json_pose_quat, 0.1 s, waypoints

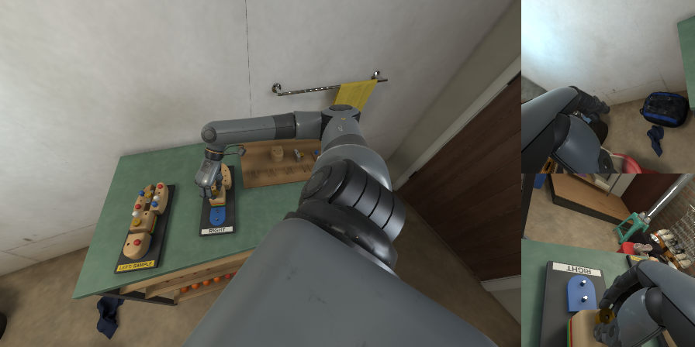R 453 -244 90, 0 -1 -100, -16 99 -1, 17, tips 17 30 123, 25 64 124, 6 63 124, -13 41 60. L 414 443 356, 0 0 -100, -100 0 0, 96, tips 17 13 122, 29 -106 123, 6 -107 125, -18 -107 121. Base. Head -52 50. Camera 97 -61 629, 39 -51 -77, -79 -61 0
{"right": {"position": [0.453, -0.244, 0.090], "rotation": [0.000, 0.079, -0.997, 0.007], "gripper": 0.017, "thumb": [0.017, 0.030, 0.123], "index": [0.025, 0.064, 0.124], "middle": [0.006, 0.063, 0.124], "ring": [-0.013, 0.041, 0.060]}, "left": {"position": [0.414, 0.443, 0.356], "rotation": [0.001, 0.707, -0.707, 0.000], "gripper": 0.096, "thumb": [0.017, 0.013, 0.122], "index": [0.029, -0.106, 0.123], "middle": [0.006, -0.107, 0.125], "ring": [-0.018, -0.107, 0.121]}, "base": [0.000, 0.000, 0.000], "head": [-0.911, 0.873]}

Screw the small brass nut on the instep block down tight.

{"right": {"position": [0.453, -0.245, 0.091], "rotation": [-0.002, -0.051, -0.999, 0.006], "gripper": 0.002, "thumb": [0.019, 0.045, 0.120], "index": [0.025, 0.057, 0.123], "middle": [0.006, 0.057, 0.123], "ring": [-0.013, 0.041, 0.059]}, "left": {"position": [0.415, 0.442, 0.356], "rotation": [0.000, 0.707, -0.707, 0.000]}, "head": [-0.902, 0.872]}
